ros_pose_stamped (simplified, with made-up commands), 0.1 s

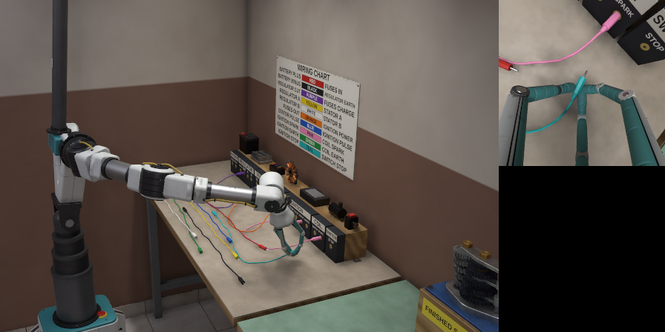R 633 -679 41, 35 7 -93, 17 -99 0, 5, tips 0 -18 198, 5 1 200, -2 2 199. Base. Camera -323 -2151 997, 44 83 -34, 88 -47 0
pose: {position: {x: 0.6328, y: -0.6794, z: 0.0409}, orientation: {x: -0.979, y: -0.083, z: -0.183, w: 0.018}}
gripper: {position: 0.0046}
thumb: {thumb_x: 0.0000, thumb_y: -0.0182, thumb_z: 0.1979}
index: {index_x: 0.0052, index_y: 0.0014, index_z: 0.2000}
middle: {middle_x: -0.0019, middle_y: 0.0017, middle_z: 0.1986}
base: {forward: 0.0000, left: 0.0000, turn_left: 0.000}

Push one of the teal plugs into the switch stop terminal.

pose: {position: {x: 0.6699, y: -0.7060, z: 0.0697}, orientation: {x: -0.984, y: 0.009, z: -0.181, w: -0.003}}
gripper: {position: 0.0196}
thumb: {thumb_x: 0.0000, thumb_y: -0.0019, thumb_z: 0.1928}
index: {index_x: -0.0210, index_y: -0.0122, index_z: 0.1868}
middle: {middle_x: 0.0198, middle_y: -0.0115, middle_z: 0.1874}
base: {forward: -0.0001, left: 0.0001, turn_left: 0.000}
